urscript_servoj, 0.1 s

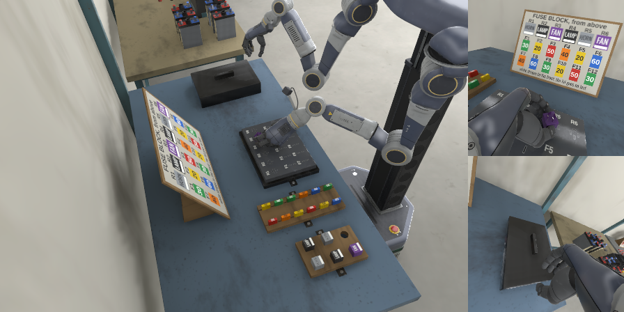R joints 19 27 29 117 -3 -105 -17, 383 -450 167, 0 1 -100, 83 -56 0, 30, tips 15 25 124, 21 69 125, 4 69 125, -12 70 122, -28 72 109. L joints -39 10 -5 93 -34 -59 100, 497 -71 62, 40 -57 -72, -82 -58 0, 23, tips 15 -28 124, 23 -65 125, 6 -65 125, -10 -40 60, -21 -40 55. Torso joints 589. Base. Camera 785 795 993, -13 -65 -75, -95 29 -8
servoj([0.3286, 0.4673, 0.5085, 2.0471, -0.0593, -1.8328, -0.2966]) # right
rq_move(176) # right
set_thumb([0.015, 0.025, 0.124]) # right
set_index([0.021, 0.069, 0.125]) # right
set_middle([0.004, 0.069, 0.125]) # right
set_ring([-0.012, 0.070, 0.122]) # right
set_little([-0.028, 0.072, 0.109]) # right
servoj([-0.6855, 0.1804, -0.0791, 1.6249, -0.5866, -1.0384, 1.7522]) # left
rq_move(195) # left
set_thumb([0.015, -0.028, 0.124]) # left
set_index([0.023, -0.065, 0.125]) # left
set_middle([0.006, -0.065, 0.125]) # left
set_ring([-0.010, -0.040, 0.060]) # left
set_little([-0.021, -0.040, 0.055]) # left
set_torso([0.589])
set_base([0.000, 0.000, 0.0000])

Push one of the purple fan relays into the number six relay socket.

rq_move(174) # right
set_thumb([0.015, 0.024, 0.124]) # right
set_index([0.021, 0.070, 0.126]) # right
set_middle([0.004, 0.070, 0.125]) # right
servoj([-0.6848, 0.1785, -0.0787, 1.6259, -0.5864, -1.0374, 1.7519]) # left
rq_move(234) # left
set_thumb([0.017, -0.049, 0.117]) # left
set_index([0.022, -0.054, 0.122]) # left
set_middle([0.006, -0.056, 0.121]) # left
set_ring([-0.010, -0.041, 0.058]) # left
set_little([-0.021, -0.041, 0.052]) # left
